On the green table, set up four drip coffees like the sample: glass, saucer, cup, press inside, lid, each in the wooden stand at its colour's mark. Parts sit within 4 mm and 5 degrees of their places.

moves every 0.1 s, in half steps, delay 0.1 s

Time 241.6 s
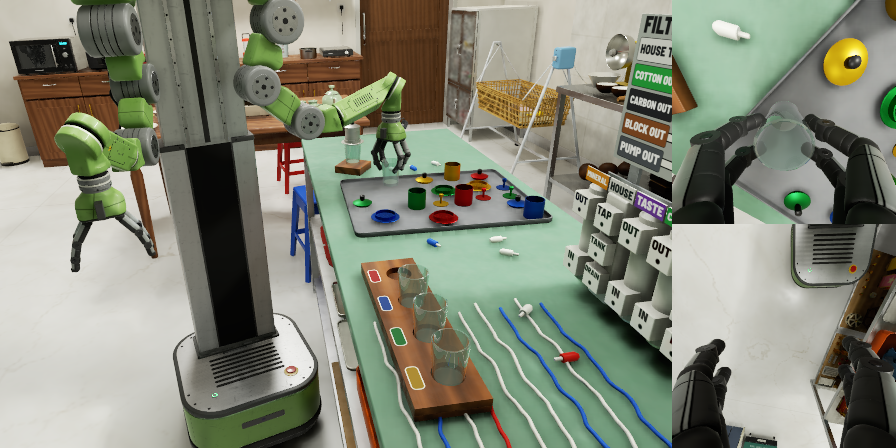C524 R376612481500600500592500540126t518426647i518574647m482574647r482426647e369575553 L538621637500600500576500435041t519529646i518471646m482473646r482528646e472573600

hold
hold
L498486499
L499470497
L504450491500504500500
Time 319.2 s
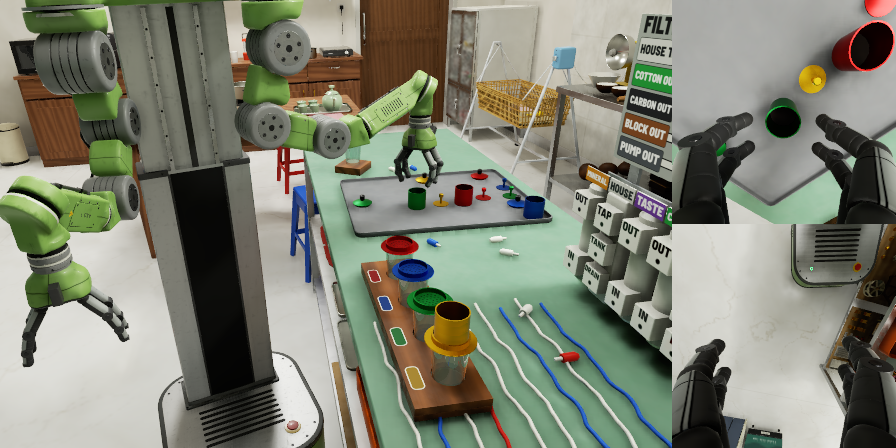C524 R382623423500600500592500540126t518426647i518574647m482574647r482426647e375586495 L552614587500600499578499437069t519543646i518457646m482457647r482542647e489571549

hold
hold
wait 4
L499500497
hold
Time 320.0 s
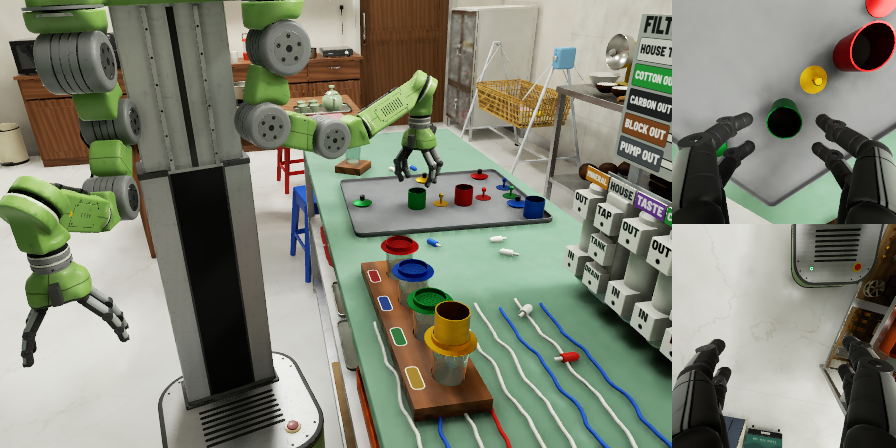C524 R382623423500600500592500540126t518426647i518574647m482574647r482426647e375586495 L552614587500600499578500437069t519543646i518457646m482457647r482542647e489571548

hold
L498498499
hold
L498500499t500497500i500503500m500503500r500497500
L497512501t500491500i500509500m500508500r500492500
L496524500t500488500i500512500m500512500r500488500
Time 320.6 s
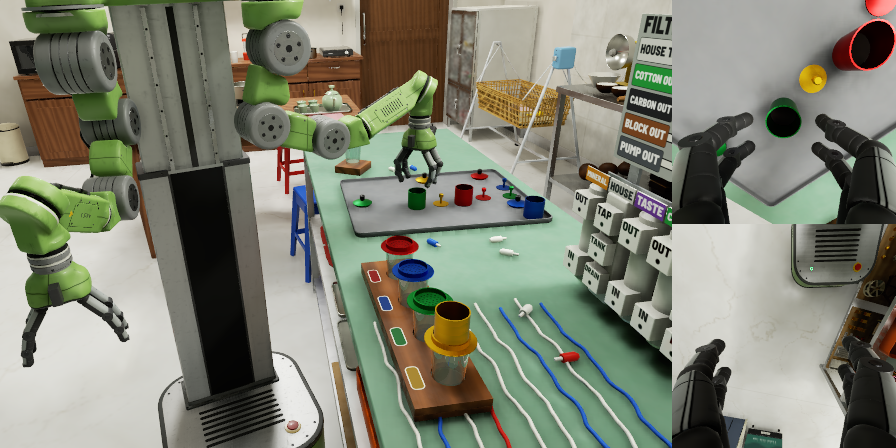C524 R382623423500600500592500540126t518426647i518574647m482574647r482426647e375586495 L552615586500600499578500437067t519541646i518458646m482458647r482541647e488571548

L496538500t500488500i500512500m500512500r500488500
L498546499t500488500i500512500m500512500r500488500
L498542499t500498499i500503499m500503499r500497499
L498532499t500493499i500510498m500510498r500490498
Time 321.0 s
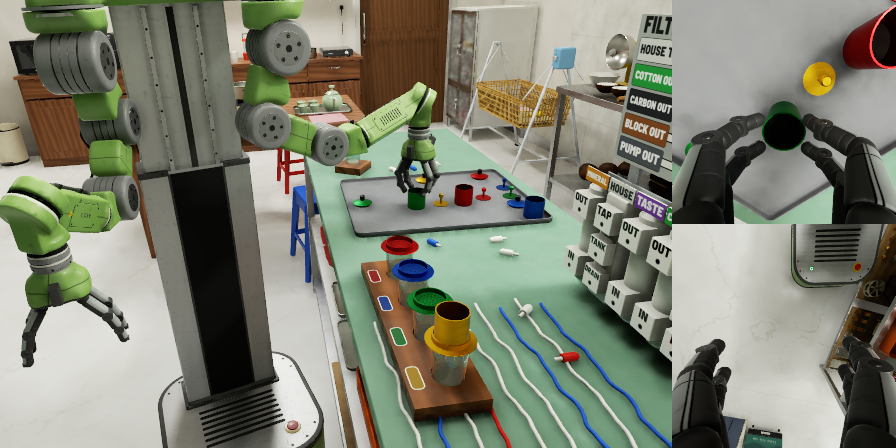C524 R382623423500600500592500540126t518426647i518574647m482574647r482426647e375586495 L552623586499600499578500437038t519526647i518472646m482472647r482528647e488575548

L498518499t500499500i500501500m500501500r500499500
Lt500494499i500508499m500508499r500491499
Lt500490497i500515496m500515496r500484496
Lt500486495i500520493m500520493r500479493
Lt499487496i500520494
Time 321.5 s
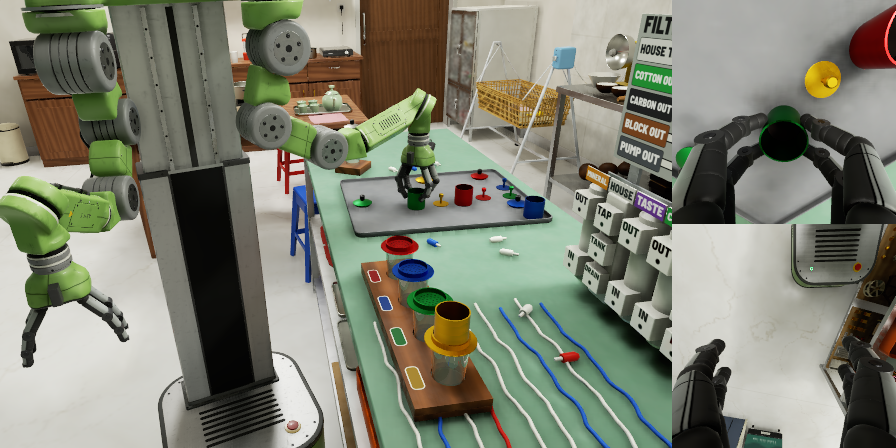C524 R382623423500600500592500540126t518426647i518574647m482574647r482426647e375586495 L552626586500600499578500437033t519524646i518475646m482475646r482525646e487577547

Li500519494m500518494
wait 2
L499486502t500488496
L499470497
L503452488500504500500
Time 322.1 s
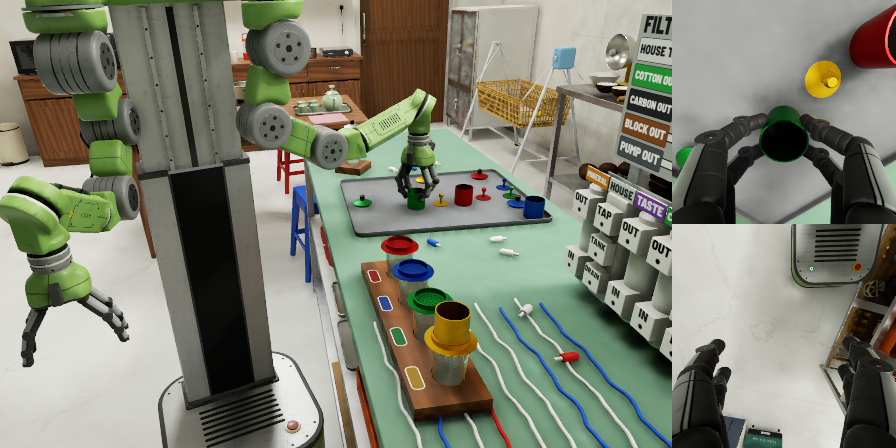C524 R382623423500600500592500540126t518426647i518574647m482574647r482426647e375586495 L552625586500600499578500437033t519524646i518475646m482476646r482525646e487577547

L506444474500508500500
L513452447500516500500
L519466419500524500500
L522478401500530500500
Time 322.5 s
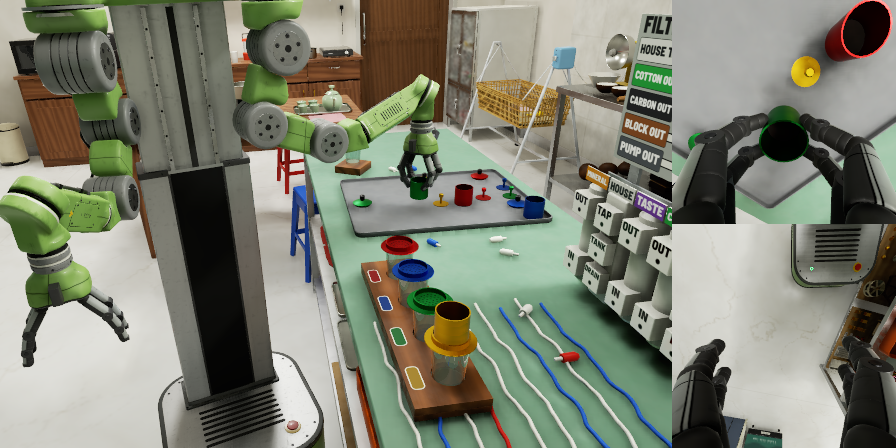C524 R382623423500600500592500540126t518426647i518574647m482574647r482426647e375586495 L553616580500600500574500432033t519524646i518475646m482476646r482525646e487573546

L521484394500532500500
L518486388500534500500
L516486390497534501500
L512486388497534501500
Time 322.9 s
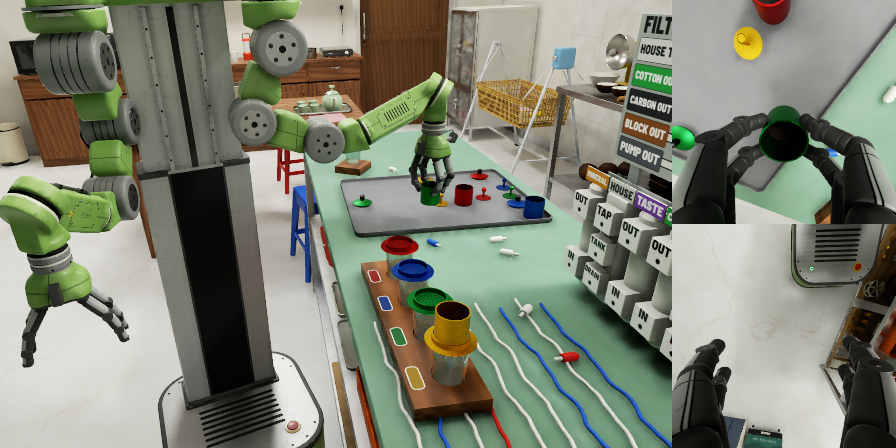C524 R382623423500600500592500540126t518426647i518574647m482574647r482426647e375586495 L558612559500600501557501418033t519524646i518475646m482476646r482525646e486571540

L508486388498534499500
L506486388498534499500
L503484389498534499500
L499486389498534499500
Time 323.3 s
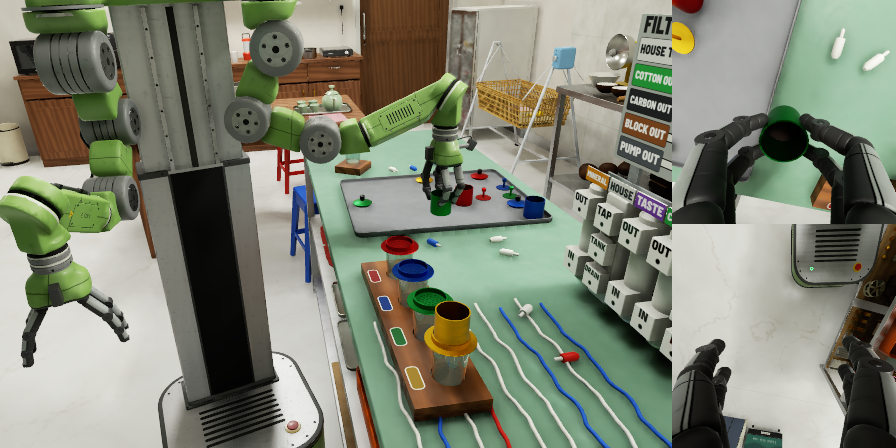C524 R382623423500600500592500540126t518426647i518574647m482574647r482426647e375586495 L560609538500600501537501407033t519524646i518475646m482476646r482525646e486569534

L497486388497534501500
L494482389497534501500
L490480390498534499500
L485480390498532499500
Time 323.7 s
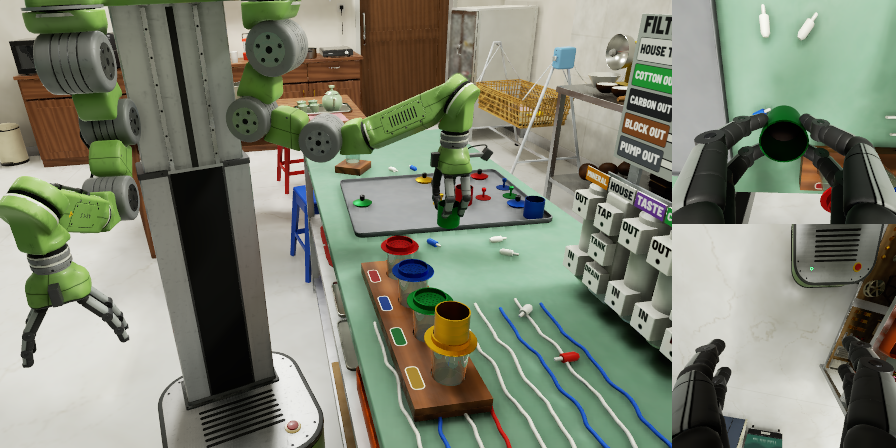C524 R382623423500600500592500540126t518426647i518574647m482574647r482426647e375586495 L559606511499600501510501401033t519524646i518475646m482476646r482525646e488566529

L483480391498532499500
L480478392498530499500
L476480390497530501500
L474478392497530501500
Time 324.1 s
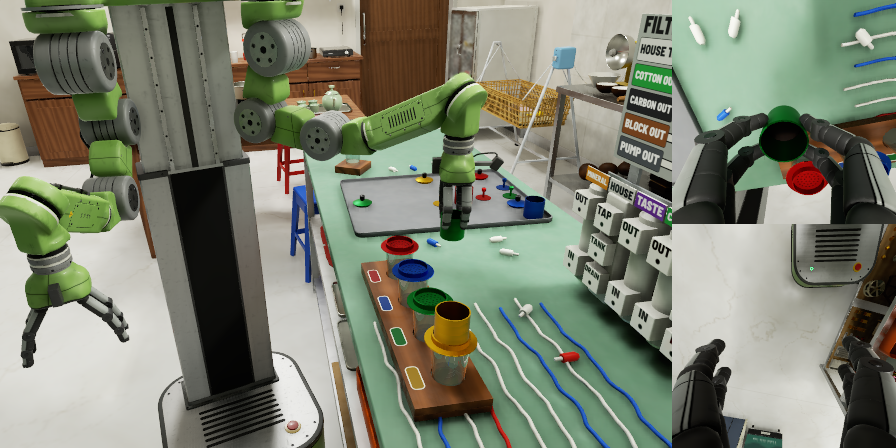C524 R382623422500600500592500540126t518426647i518574647m482574647r482426647e375586495 L556602488500600501487501401033t519524646i518475646m482476646r482525646e491563521

L470476394498528499500
L467468397498528499500
L464464400498526499500
L462468400497526501500
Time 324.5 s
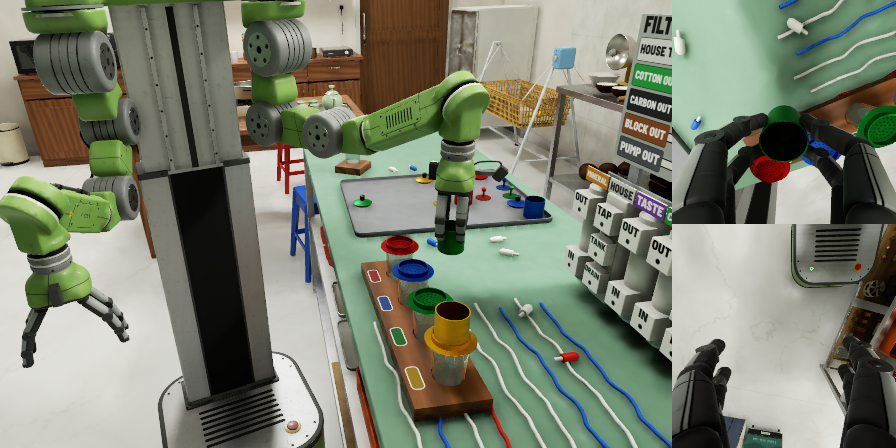C524 R382623422500600500592500540126t518426647i518574647m482574647r482426647e375586495 L550598465500600501467501406033t519524646i518475646m482476646r482525646e494559511

L458478398497526501500
L455490401498526499500e500480448
L453498405498524499500e495482450
L459512422498518499500e495494459
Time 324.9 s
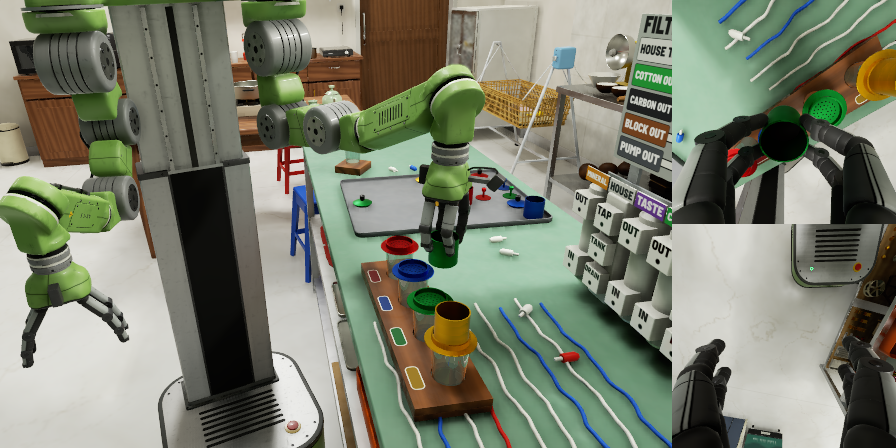C524 R382623422500600500592500540126t518426647i518574647m482574647r482426647e375586495 L543593447500600501451501413033t519524646i518475646m482476646r482525646e494553500

L468522441496514500500
L481528468496508500500
L492526488
L500516500498500499500
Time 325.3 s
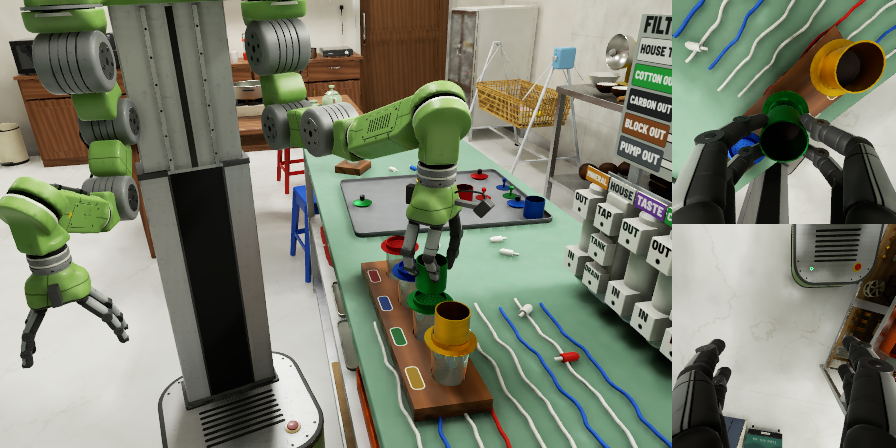C524 R382623422500600500592500540126t518426647i518574647m482574647r482426647e375586495 L534597431500600501440500420033t519524646i518475646m482476646r482525646e493553493

hold
L499500502
hold
hold
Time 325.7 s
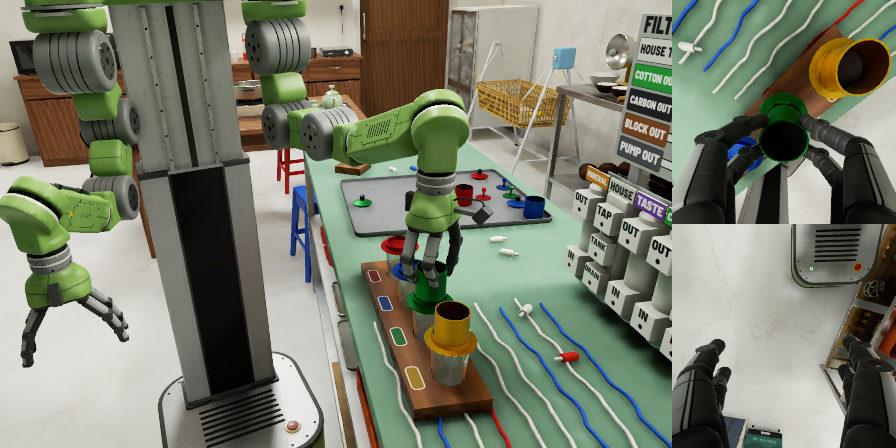C524 R382623423500600500592500540126t518426647i518574647m482574647r482426647e375586495 L534599430500600500440500420033t519524646i518475646m482476646r482525646e493555493

hold
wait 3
L500496504
hold
hold
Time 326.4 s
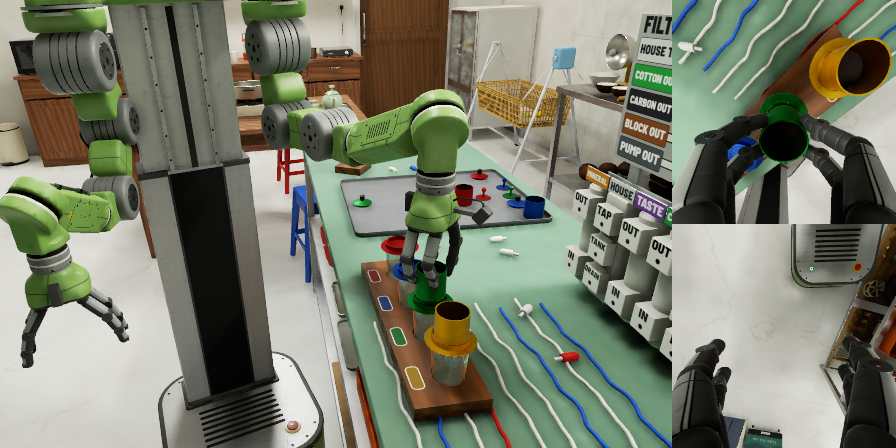C524 R382623422500600500592500540126t518426647i518574647m482574647r482426647e375586495 L535599430500600500440500420033t519524646i518475646m482476646r482525646e493555493

hold
L499502502
L501504503
L501508503
L499510502
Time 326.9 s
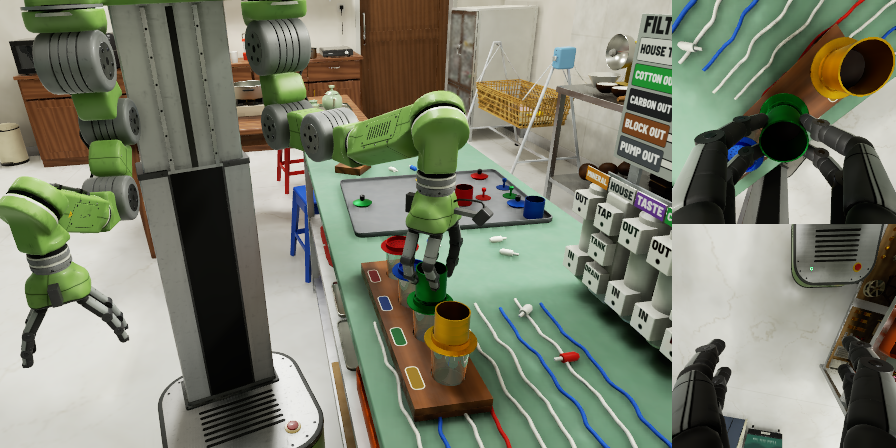C524 R382623422500600500592500540126t518426647i518574647m482574647r482426647e375586495 L535600431500600500440500420033t519524646i518475646m482476646r482525646e493555493

L498510504
L497510503
L497510501
L497508501
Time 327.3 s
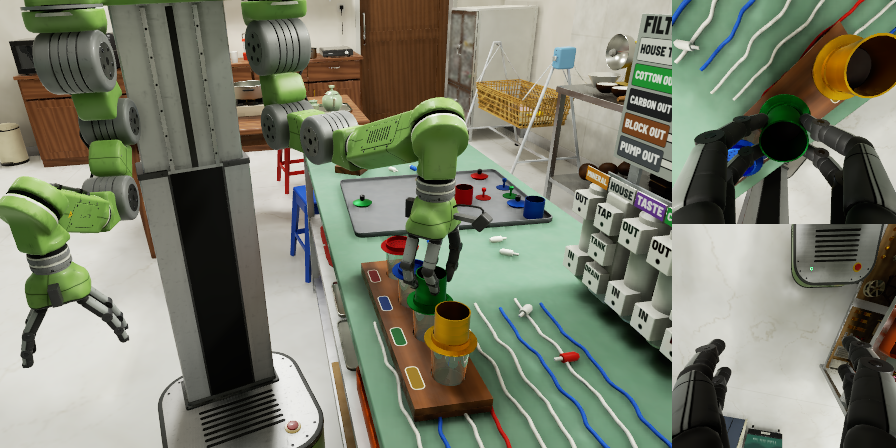C524 R382623422500600500592500540126t518426647i518574647m482574647r482426647e375586495 L535603431500600500440500420033t519524646i518475646m482476646r482525646e493557494

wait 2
L499500502t500494499i500510498m500509498r500490498
Lt500500501i500501500m500501500r500499500
L499498502t500501500i500499500m500499500r500501500
L499496502t500501500i500499500m500499500r500501500
L499486502t500502499i500498500m500498500r500502500
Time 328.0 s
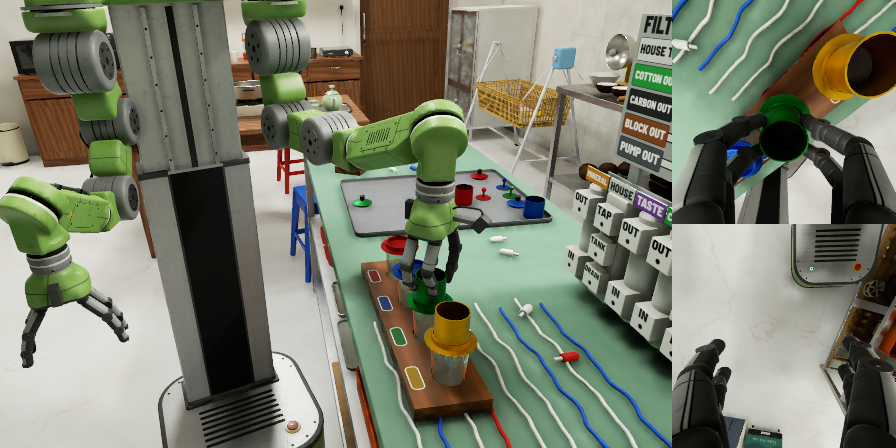C524 R382623422500600500592500540126t518426647i518574647m482574647r482426647e375586495 L535603431500600500440500420036t519525646i518473646m482474646r482527646e493557494

L499472502t500503500i500498500m500498500r500502500
L502450505t500510500i500491500m500491500r500509500
L507434514500498500500t499514500i500486500m500486500r500514500
L521442533499492497500t499513500i500487500m500486500r500513500
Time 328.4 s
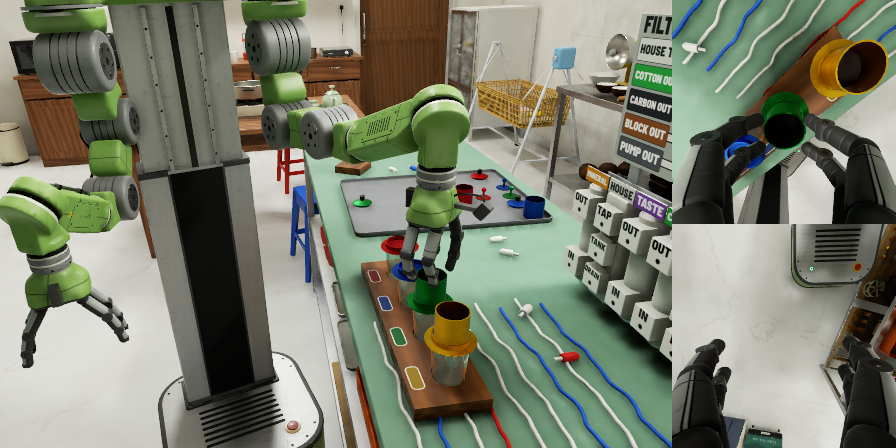C524 R382623422500600500592500540126t518426647i518574647m482574647r482426647e375586495 L535596431500600500440500420048t519532646i518468646m482469646r482532647e493554493

L534464553499486497500
L549486575497480497500r500504500
L559498587498476495500
L563510593499472493500
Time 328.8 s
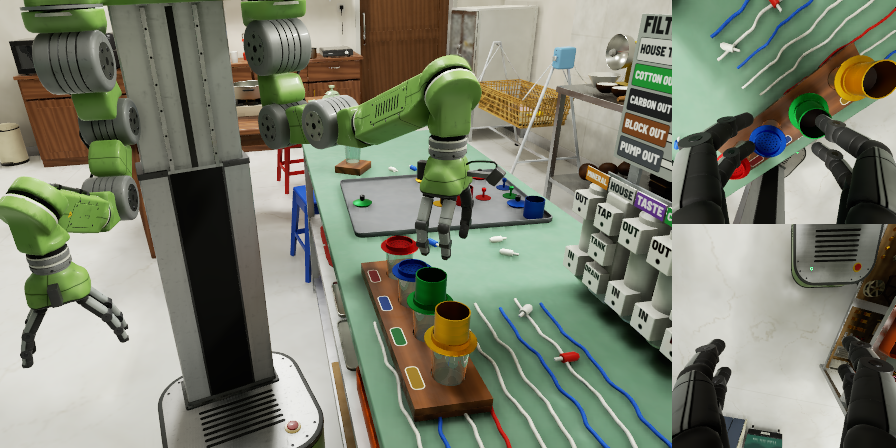C524 R382623422500600500592500540126t518426647i518574647m482574647r482426647e375586495 L543589443503600498450499414068t518542646i518458646m482457646r482542647e494551499

L563514593499472493500
L563518593499472493500
L563518593499472493500
L561520593500472494500
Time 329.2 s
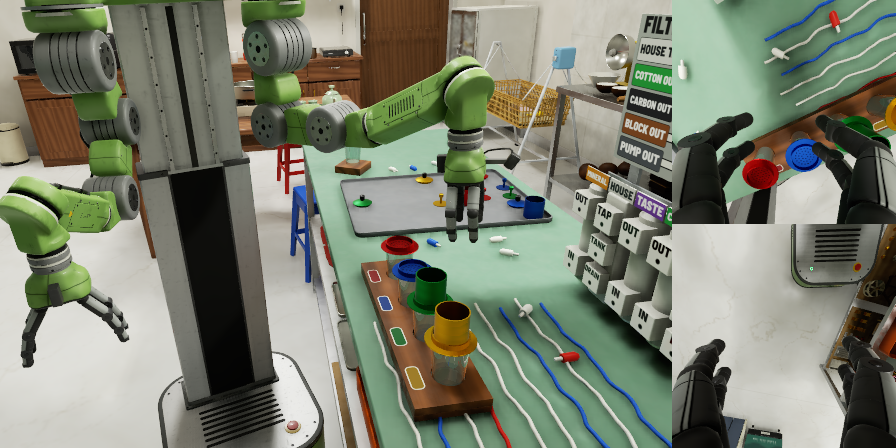C524 R382623423500600500592500540126t518426647i518574647m482574647r482426647e375586495 L557593462508600497468499405069t518542646i518458646m482457646r482543647e496555509

L561520593500474494500
L562520591500474494500
L562518591499472491500
L562518591499472491500
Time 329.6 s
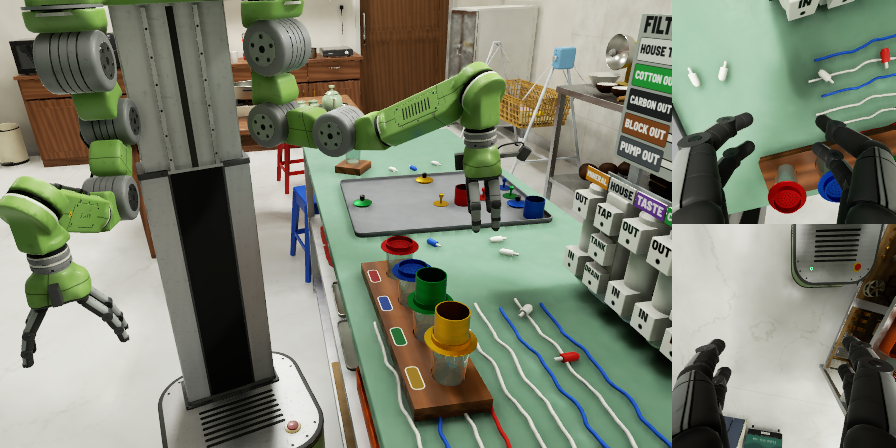C524 R382623423500600500592500540126t518426647i518574647m482574647r482426647e375586495 L569596479512599498485500401069t518542646i518458646m482457646r482543647e498560516

L561518593501474492500
L561518593501476492500
L562518591501476492500
L562518591501476492500
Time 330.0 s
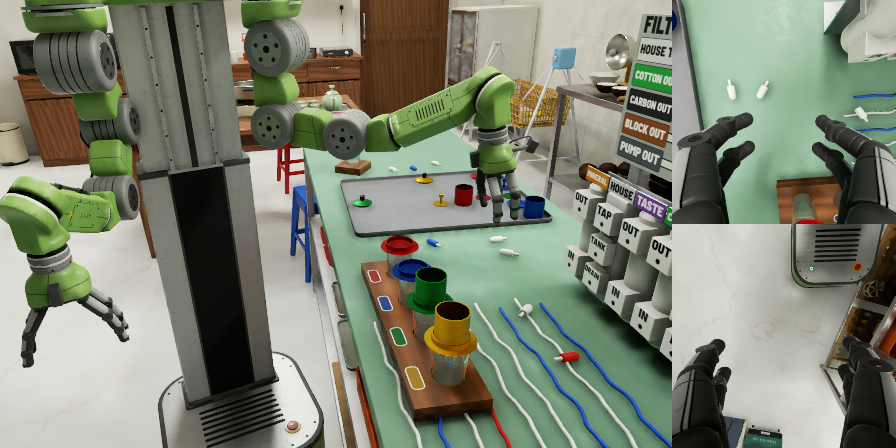C524 R382623423500600500592500540126t518426647i518574647m482574647r482426647e375586495 L584601500517598501506500400069t518542646i518458646m482457646r482543647e503563522

L562518591502476490500
L562518591504478491500
L562516591503478493500
L562516591501480492500
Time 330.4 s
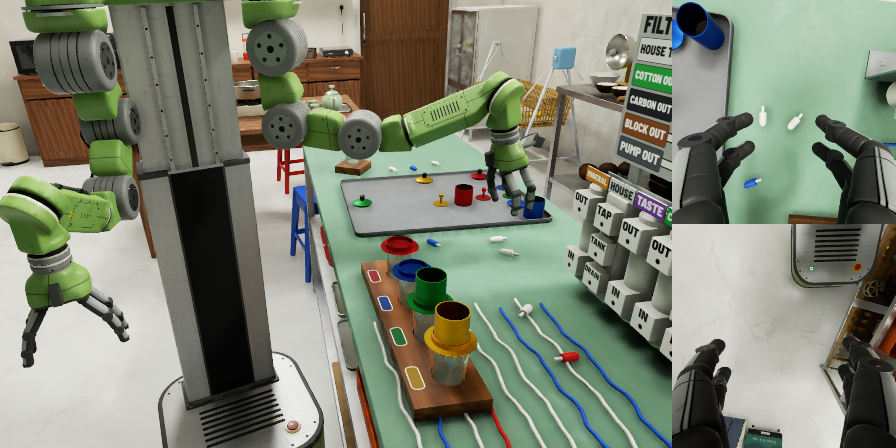C524 R382623423500600500592500540126t518426647i518574647m482574647r482426647e375586495 L596605517521598505521500402069t518542646i518458646m482457646r482543647e510565527

L560518590502480490500
L560518590504482491500
L562516591504482491500
L562516591504484491500
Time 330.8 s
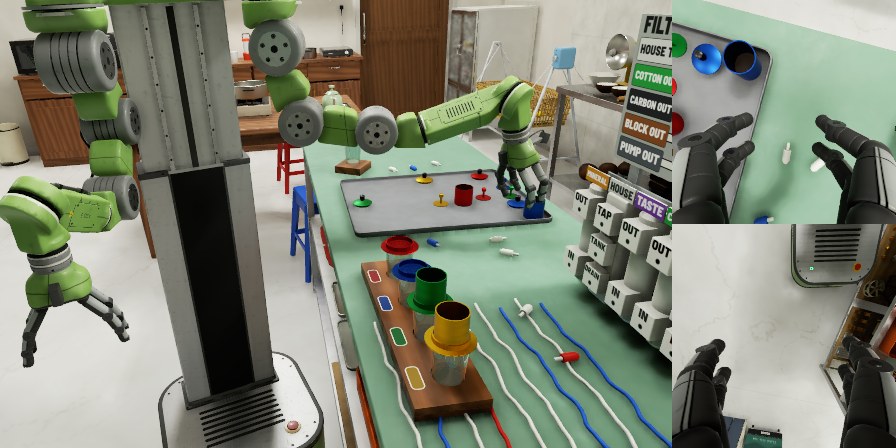C524 R382623423500600500592500540126t518426647i518574647m482574647r482426647e375586495 L611610539525596510536500407069t518542646i518458646m482457646r482543647e518564533

L561516588504484491500
L555514581503486493500
L549512570503488493500
L535508551503492493500
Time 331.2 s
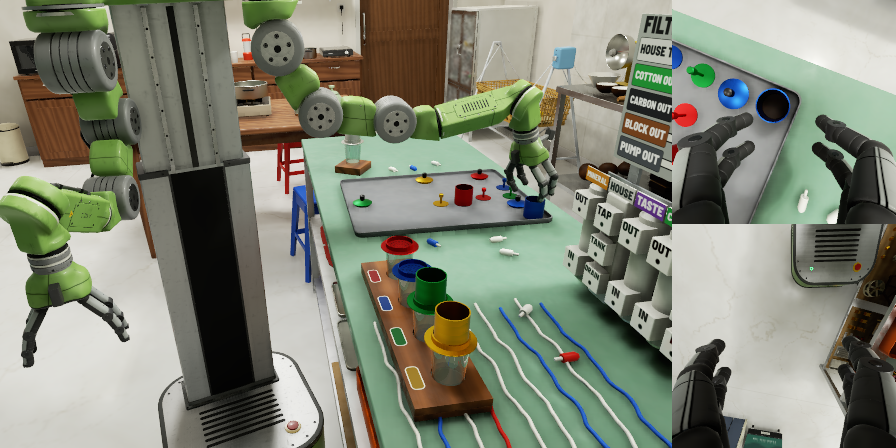C524 R383623423500600500592500540126t518426647i518574647m482574647r482426647e375586495 L624613556527595515547500412069t518542646i518458646m482457646r482543647e529560540

L522504531502496494500
L507500514
hold
hold
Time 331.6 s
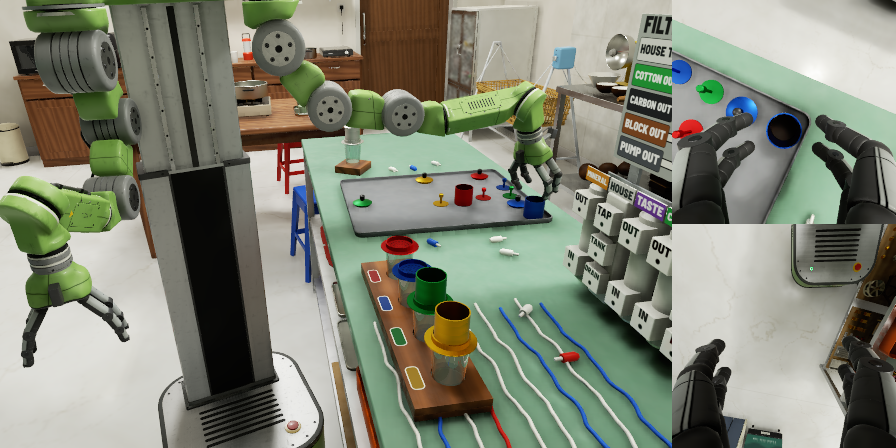C524 R382623423500600500592500540126t518426647i518574647m482574647r482426647e375586495 L628615563529594517549500413069t518542646i518458646m482457646r482543647e533557543

hold
hold
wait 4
L498496499
hold
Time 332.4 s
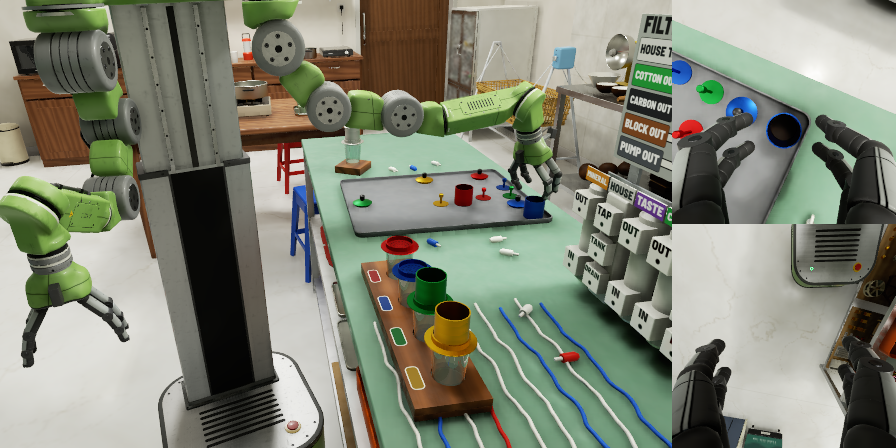C524 R382623423500600500592500540126t518426647i518574647m482574647r482426647e375586495 L628615562530594517549500413069t518542646i518458646m482457646r482543647e533557543

hold
L496498500
hold
L497500501t500497500i500503500m500503500r500497500
L497510501t500491500i500509500m500509500r500492500
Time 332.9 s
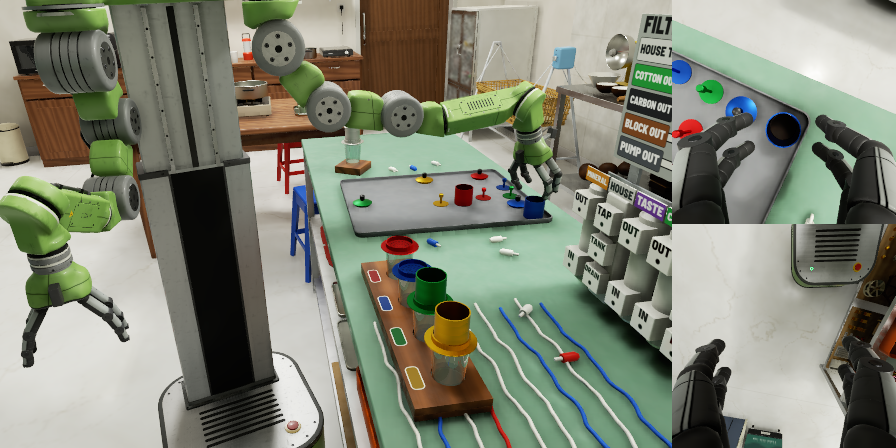C524 R382623423500600500592500540126t518426647i518574647m482574647r482426647e375586495 L628614562530594517549500413069t518542646i518458646m482457646r482543647e533557543

L495522502t500488500i500512500m500512500r500488500
L495536502t500488500i500512500m500512500r500488500
L497546501t500489500i500512500m500512500r500488500
L497542501t500498500i500503500m500503500r500497500
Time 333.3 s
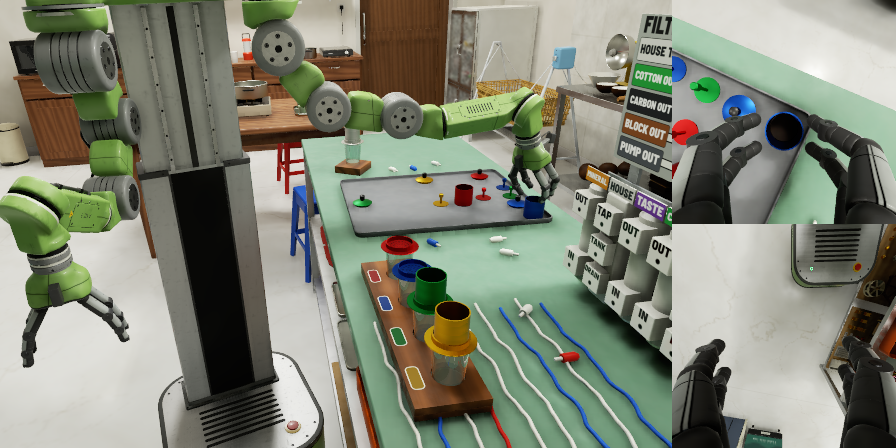C524 R382623423500600500592500540126t518426647i518574647m482574647r482426647e375586495 L628619562529594517549500413047t518531646i518468646m482468646r482532647e533559543

L497530501t500494499i500510498m500510498r500490498
L496518500t500501500i500499500m500499500r500499500
Lt500494499i500507499m500507499r500492498
Lt500490497i500514496m500514496r500486496
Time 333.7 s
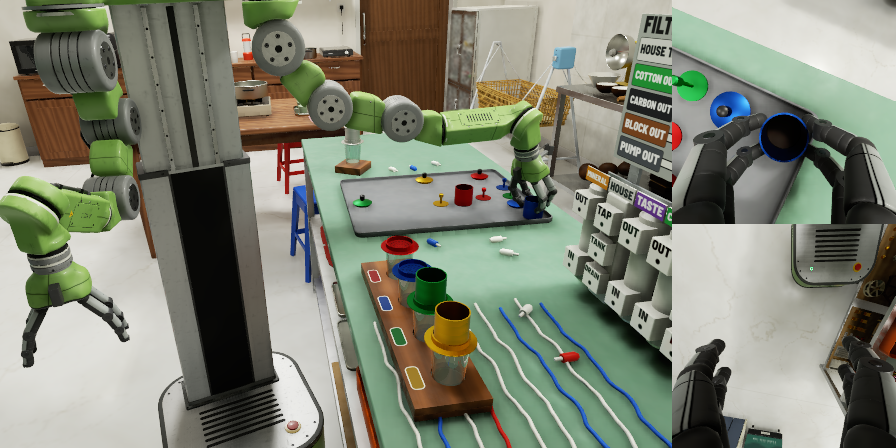C524 R382623423500600500592500540126t518426647i518574647m482574647r482426647e375586495 L628626562530594517549500413037t518527646i518473646m482474646r482526646e533560543

Lt500485496i500521494m500520494r500480494
hold
Lt500487496
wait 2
L497486501
L496470498
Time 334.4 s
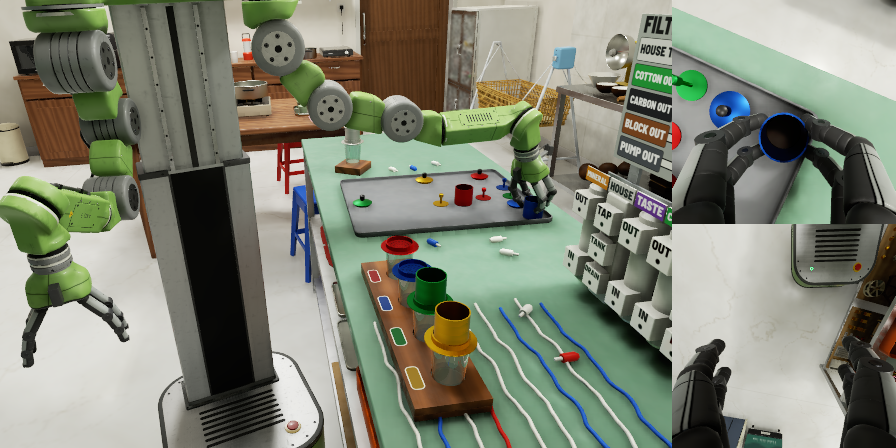C524 R382623423500600500592500540126t518426647i518574647m482574647r482426647e375586495 L628626562530594517549500413034t519525646i518474646m482475646r482525646e533560543

L491448490
L483438478500504500500
L465442455500508500500
L448456433500512500500
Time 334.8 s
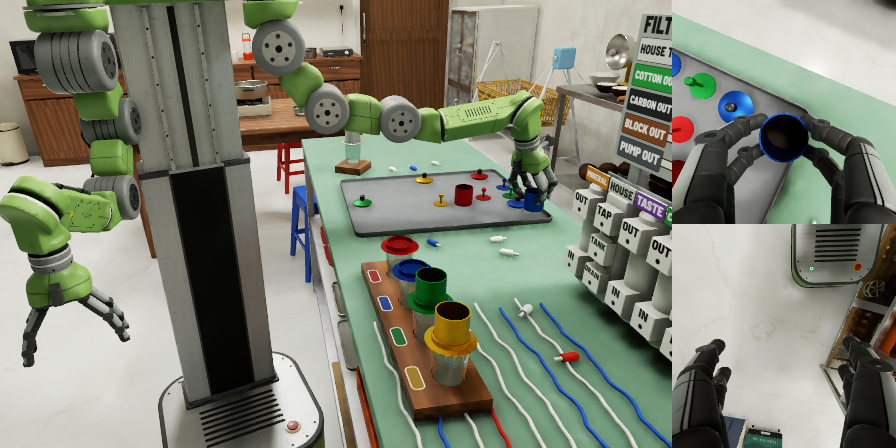C524 R383623423500600500592500540126t518426647i518574647m482574647r482426647e375586495 L626618560530594516548500412034t519525646i518475646m482475646r482525646e530560541

L440468416499514502500
L437472411499516502500
L435472408499516502500
L434474409499518502500
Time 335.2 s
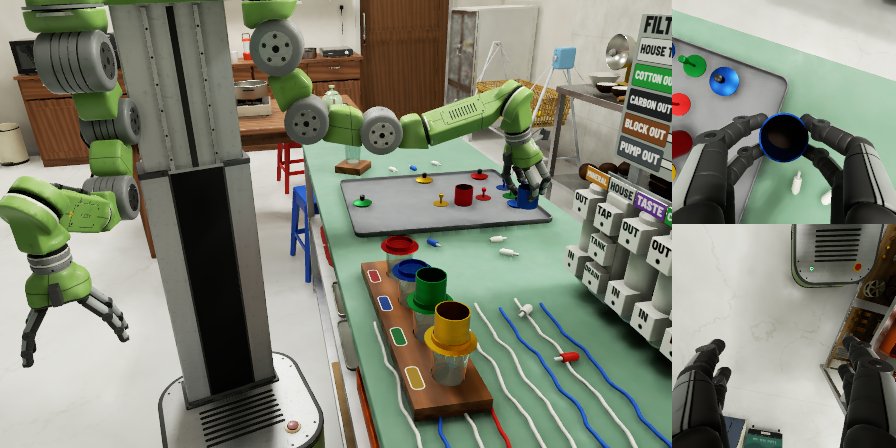C524 R382623422500600500592500540126t518426647i518574647m482574647r482426647e375586495 L615610544532594513539500408034t519525646i518475646m482475646r482525646e519566535

L434472409499518502500
L434474409500520504500
L435472408500520504500
L435472408499522502500
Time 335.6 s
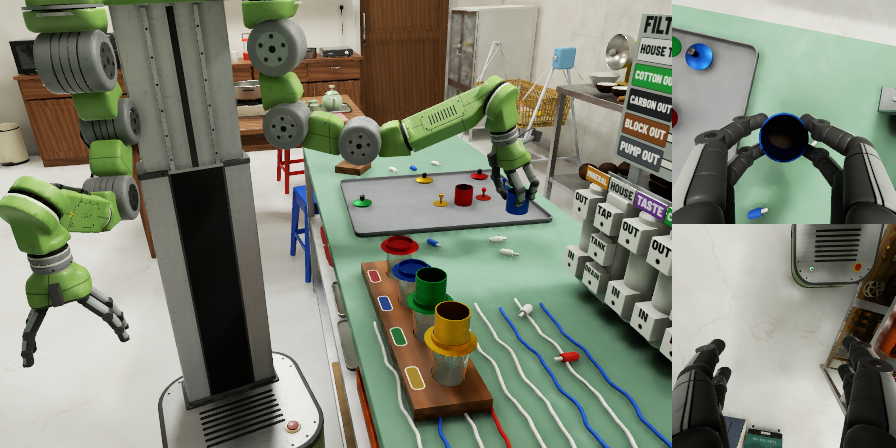C524 R382623423500600500592500540126t518426647i518574647m482574647r482426647e375586495 L601605525533594509527500404034t519525646i518475646m482475646r482525646e508569529

L434472409499522502500
L434474409499524502500
L435472408499524502500
L435472408499526502500
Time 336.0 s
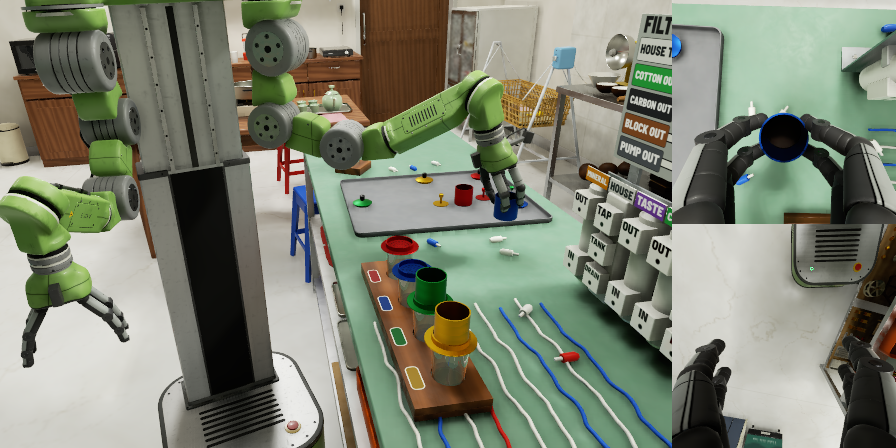C524 R382623422500600500592500540126t518426647i518574647m482574647r482426647e375586495 L588600506533594504512501401034t519525646i518475646m482475646r482525646e499570524

L434472409499526502500
L434474409499526502500e473484482
L435474408499528502500
L435472408499528502500
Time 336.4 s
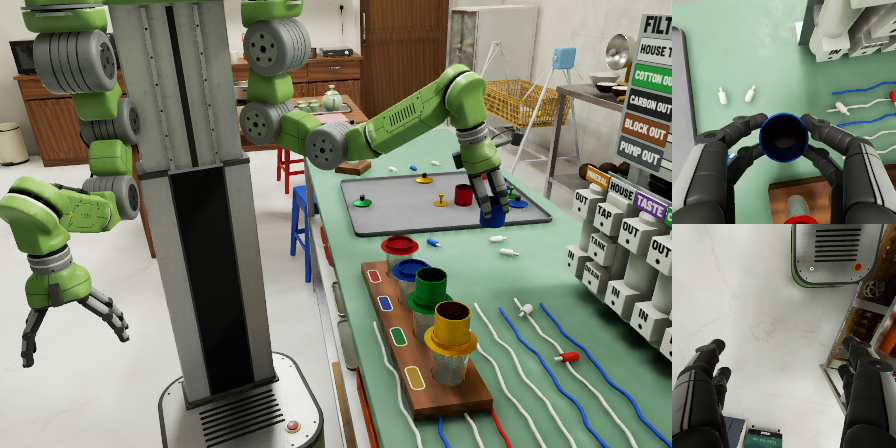C524 R382623423500600500592500540126t518426647i518574647m482574647r482426647e375586495 L576595489533594499496501400034t519525646i518475646m482475646r482525646e492568520

L434474409499528502500
L436474410498528504500
L436474410499528502500
L436472410499528502500
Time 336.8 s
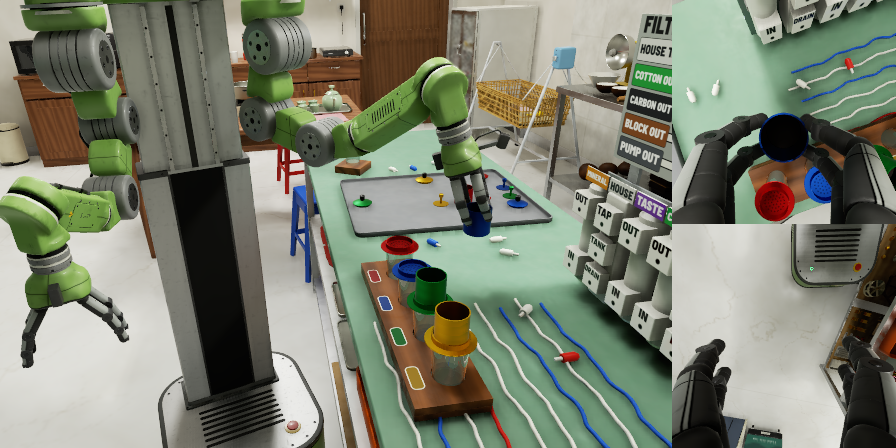C524 R382623422500600500592500540126t518426647i518574647m482574647r482426647e375586495 L561590468531595492474501403034t519525646i518475646m482475646r482525646e489565516

L436472410499526502500e496492462
L436474410499526502500
L436480410499528502500
L437484413497526501500
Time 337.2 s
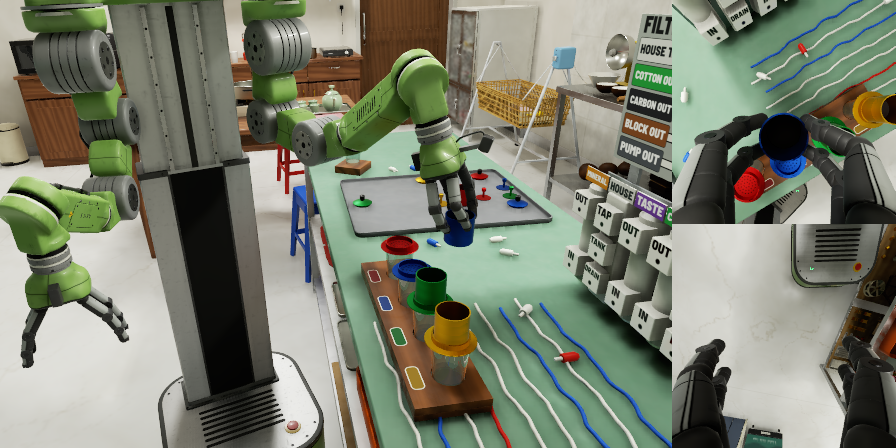C524 R382623422500600500592500540126t518426647i518574647m482574647r482426647e375586495 L550585451529595488458501409034t519525646i518475646m482475646r482525646e487562508

L441496419497524501500
L447506430497520501500
L464514452499514502500
L480516474500508500500
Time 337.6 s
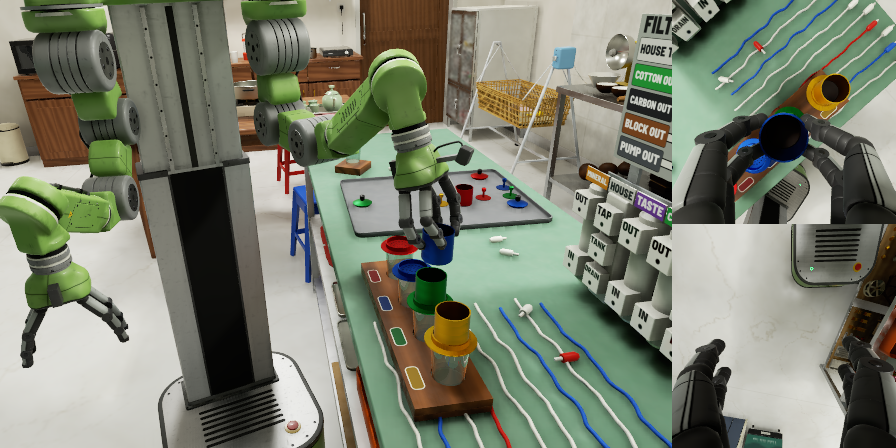C524 R382623422500600500592500540126t518426647i518574647m482574647r482426647e375586495 L535583431525595482441500419034t519525646i518475646m482475646r482525646e486561501

L493510491498504499500
hold
hold
hold
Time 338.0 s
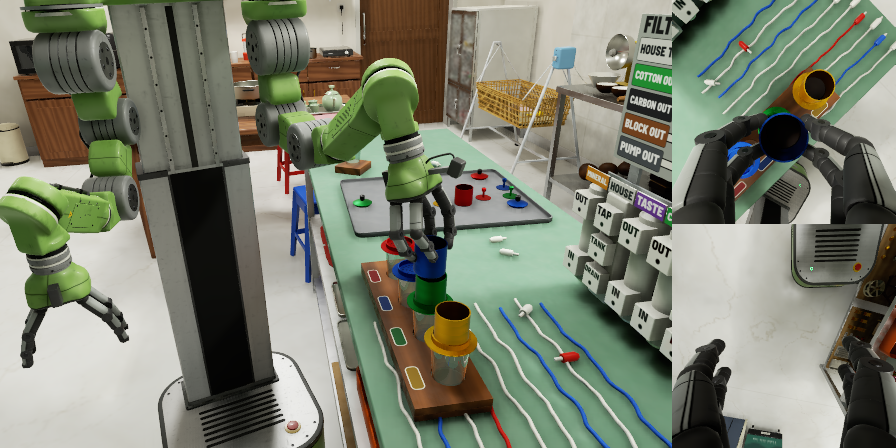C524 R382623422500600500592500540126t518426647i518574647m482574647r482426647e375586495 L533586427524595481438500422034t519525646i518475646m482475646r482525646e485562499

hold
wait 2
L501500503
Li501519494m501518495r501482495
Li501519494m501518495r501482495
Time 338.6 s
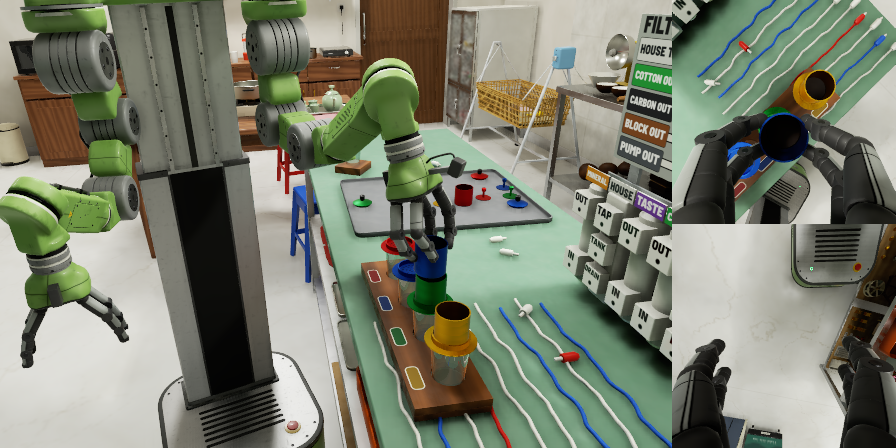C524 R382623422500600500592500540126t518426647i518574647m482574647r482426647e375586495 L533586427524595481438500421034t519525646i518475646m482475646r482525646e485562499

Li501519494m501518495r501482495
Li501519494m501518495r501482494
Li501519494m501518495r501482494 B496501500
Li501519494m501518494r501482494 B485505500
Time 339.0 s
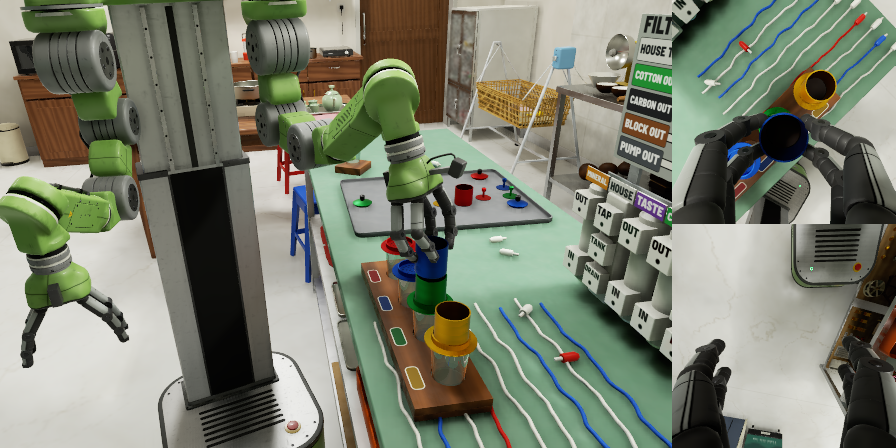C524 R382623422500600500592500540126t518426647i518574647m482574647r482426647e375586495 L533586427524595481438500421034t519525646i518475646m482475646r482525646e485562499

Li501519494m501518494r501482494 B469510500
Li501519494m501518494r501482494 B456515501
Li501519494m501518494r501482494 B450516501
Li501519494m501518494r501482494 B451516501
